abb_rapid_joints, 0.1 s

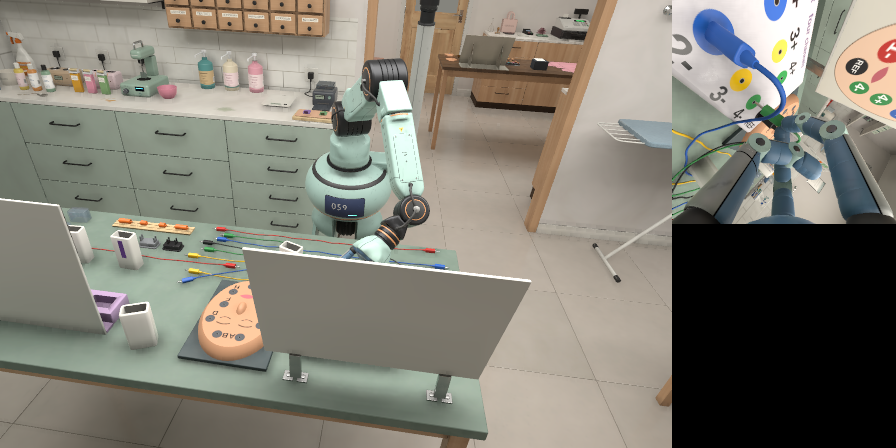R joints -20 45 90 -86 52 133, 649 41 109, 58 -60 -55, 37 -41 83, 12, tips 0 29 102, 7 1 142, -6 1 142. Torso joints 284. Base. Camera 1378 95 755, -84 -8 -54, -12 99 4
MoveAbsJ [-19.9,44.5,90.1,-85.8,51.8,133.4], vmax, fine, tool0;
g_MoveTo 12.1;
Set_thumb [0.0,28.6,102.1];
Set_index [7.4,1.3,142.1];
Set_middle [-5.9,0.7,142.1];
Set_torso [284.4];
Set_base [0.0,0.0,0.0];

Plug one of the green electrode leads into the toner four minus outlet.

MoveAbsJ [-19.4,44.9,90.3,-86.7,51.3,134.1], vmax, fine, tool0;
g_MoveTo 9.1;
Set_thumb [0.0,28.6,102.2];
Set_index [-2.8,1.3,137.1];
Set_middle [6.0,-1.0,135.6];
Set_base [0.1,0.1,0.0];
